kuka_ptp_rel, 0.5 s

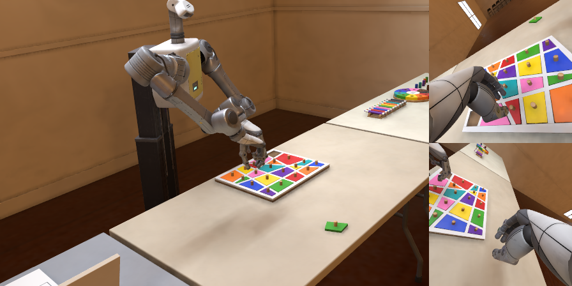R joints 80 104 -126 129 38 -8 40, 456 -428 190, 0 0 -100, 82 57 0, 23, tips 15 31 134, 26 70 135, 7 70 135, -11 43 71. L joints 31 17 -82 125 -5 -104 82, 391 -54 96, 0 -1 -100, -99 17 0, 24, tips 15 -31 134, 26 -71 135, 7 -71 135, -11 -43 71. Torso joints 763. Base. Camera 740 -1994 892, -25 90 -35, 97 24 -7

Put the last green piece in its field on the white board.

R: PTP_REL {A1 -0.01, A2 0.02, A3 -0.14, A4 -0.19, A5 0.14, A6 0.30, A7 -0.21}
R: GRIP(22.8)
L: PTP_REL {A1 0.07, A2 -0.21, A3 -0.05, A4 -0.16, A5 0.02, A6 -0.12, A7 0.01}
L: GRIP(23.8)
SET_base({forward 8.3, left -14.7, turn_left -6.24})
